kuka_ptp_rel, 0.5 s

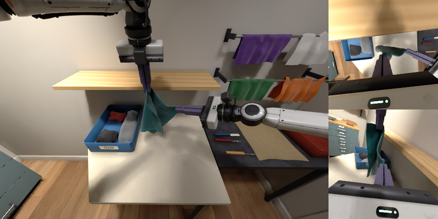R joints 96 58 -110 111 143 -6 109, 551 -68 271, 51 80 -31, 86 -45 23, 3. L joints 128 12 -112 69 -60 85 52, 550 67 374, 20 0 -98, 2 -100 1, 3. Torso joints 394. Base. Head 0 38. Camera 156 0 576, 79 0 -61, 0 -100 0

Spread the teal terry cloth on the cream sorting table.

R: PTP_REL {A1 10.43, A2 -1.58, A3 -7.16, A4 -3.48, A5 -1.91, A6 -8.67, A7 3.62}
R: GRIP(1.6)
L: PTP_REL {A1 -0.92, A2 2.20, A3 0.39, A4 4.48, A5 -3.10, A6 -4.48, A7 -14.92}
L: GRIP(1.4)
